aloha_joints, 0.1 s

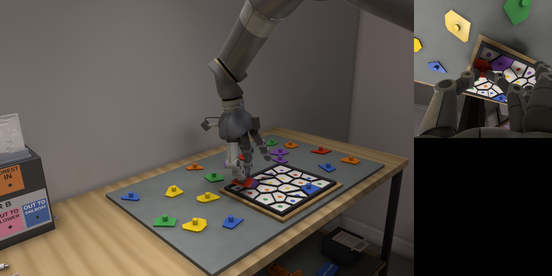R joints -40 61 -52 95 31 72 31, 599 33 85, -15 -2 -99, 15 -99 0, 9, tips 0 -18 176, 30 111 167, 0 14 178, -30 111 168. Torso joints 872. Base. Camera 136 787 487, 58 -75 -32, -80 -60 -4
[-0.698, 1.056, -0.913, 1.665, 0.535, 1.262, 0.532, 0.06, 0.000, -0.018, 0.176, 0.030, 0.111, 0.167, 0.000, 0.014, 0.178, -0.030, 0.111, 0.168, 0.872, 0.000, 0.000, 0.000]

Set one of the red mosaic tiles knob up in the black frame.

[-0.707, 1.068, -0.933, 1.714, 0.592, 1.272, 0.644, 0.00, 0.000, -0.014, 0.175, 0.030, 0.111, 0.167, 0.000, 0.009, 0.176, -0.030, 0.112, 0.167, 0.872, 0.000, 0.000, 0.000]
